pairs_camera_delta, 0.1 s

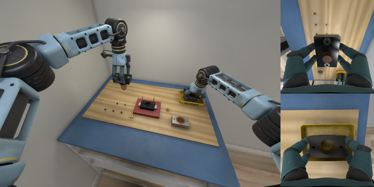R 345 15 689, 7 51 86, 97 15 -17, 81, tips 19 -48 131, 19 49 132, -19 49 132, -19 -48 131. L -93 -85 542, 0 75 67, 23 -65 73, 49, tips 19 32 130, 19 -33 131, -19 -33 131, -19 33 131. Base. Camera 1385, 0 -74 -67

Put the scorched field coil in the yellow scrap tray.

R: position x=+0 y=+8 z=+6 rotation rx=+0.1 ry=+0.1 rz=-0.1 grip=-15 thumb thumb_x=+0 thumb_y=+30 thumb_z=-3 index index_x=+0 index_y=-45 index_z=-8 middle middle_x=+0 middle_y=-46 middle_z=-9 ring ring_x=+0 ring_y=+45 ring_z=-8 | L: position x=+0 y=-1 z=-2 grip=-15 thumb thumb_x=+0 thumb_y=-20 thumb_z=-5 index index_x=+0 index_y=+32 index_z=-11 middle middle_x=+0 middle_y=+32 middle_z=-10 ring ring_x=+0 ring_y=-30 ring_z=-10 | base forward=+0 left=+0 turn_left=+0.0
